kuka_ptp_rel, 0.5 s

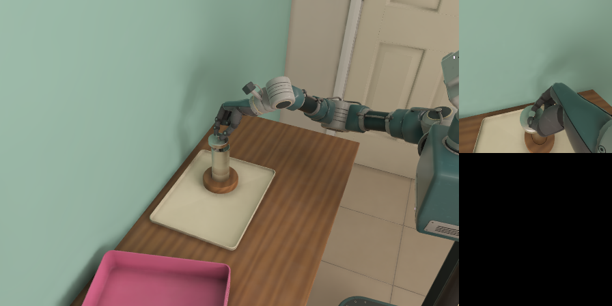R joints 64 29 -43 102 32 -90 93, 663 -65 213, 36 49 -80, 81 -59 0, 4, tips 15 32 124, 16 58 125, 7 45 63, -10 42 56, -22 41 51. Torso joints 601. Base. Camera 325 916 1002, 23 -73 -64, -95 -31 1

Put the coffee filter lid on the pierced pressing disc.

PTP_REL {A1 -2.54, A2 1.98, A3 0.57, A4 1.22, A5 -0.68, A6 1.31, A7 0.18}
GRIP(0.0)
